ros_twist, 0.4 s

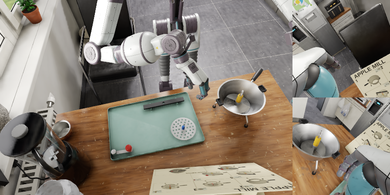R 419 6 905, 1 2 -100, 86 51 2, 40, tips 21 27 153, 34 88 155, 9 88 155. L 770 184 1175, 0 0 -100, -100 0 0, 119, tips 22 14 152, 30 -130 154, 6 -130 154. Camera 962 -180 1645, -59 -5 -81, 8 99 -12

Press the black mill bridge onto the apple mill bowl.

right_twist: {linear: {x: -0.047, y: -0.203, z: -0.099}, angular: {x: -0.03, y: 0.03, z: -0.63}}
right_gripper: {position: 0.040}
right_thumb: {thumb_x: 0.000, thumb_y: 0.000, thumb_z: 0.000}
right_index: {index_x: 0.000, index_y: 0.000, index_z: 0.000}
right_middle: {middle_x: 0.000, middle_y: 0.000, middle_z: 0.000}
left_twist: {linear: {x: 0.000, y: -0.001, z: 0.000}, angular: {x: 0.00, y: 0.00, z: 0.00}}
left_gripper: {position: 0.119}
left_thumb: {thumb_x: 0.000, thumb_y: 0.000, thumb_z: 0.000}
left_index: {index_x: 0.000, index_y: 0.000, index_z: 0.000}
left_middle: {middle_x: 0.000, middle_y: 0.000, middle_z: 0.000}
